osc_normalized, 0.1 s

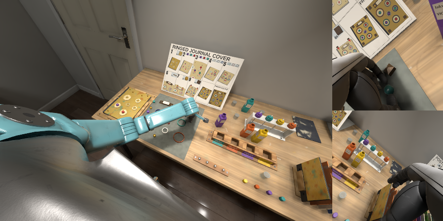R 400 -304 229, 0 0 -100, 100 0 0, 96, tips 15 -12 123, 21 106 124, 4 106 125. L 561 160 -1, 0 0 -100, -98 -20 1, 14, tips 17 -26 106, 17 -68 108, 7 -44 74. Base. Head 34 51. Camera 117 43 598, 52 35 -78, 56 -83 0

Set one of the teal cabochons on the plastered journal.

[0.000, 0.000, 0.000, 0.000, 0.000, 0.000, -1.00, 0.000, 0.000, 0.000, 0.000, 0.000, 0.000, 0.000, 0.000, 0.000, 0.000, 0.000, 0.000, 0.000, 0.000, 0.000, 0.75, -0.001, -0.017, 0.000, -0.004, 0.022, 0.001, 0.000, 0.000, 0.000, 0.000, 0.000, 0.000, 0.000, 0.000]
